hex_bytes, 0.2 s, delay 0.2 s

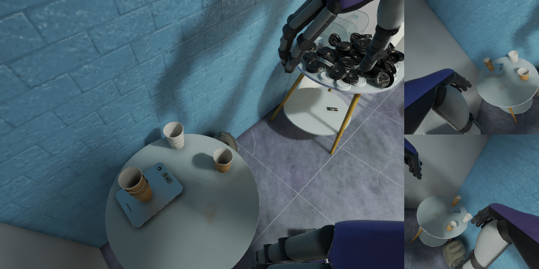R 288 326 435, -2 100 -1, -100 -2 7, 157, tips 26 -10 217, 37 172 220, 7 175 219, -22 175 213, -49 175 183. L 173 385 12, 0 100 0, 100 0 -8, 168, tips 26 19 216, 37 -182 218, 7 -183 219, -22 -184 213, -49 -181 180. Camera 780, -5 81 58, 100 7 0

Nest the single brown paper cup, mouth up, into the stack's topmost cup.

7498319AA73C8A97DD4A28008698057FF7847FD8007A68008007A48008007B182A8007FF800800800800000800800800800800800800800800800800800800800800
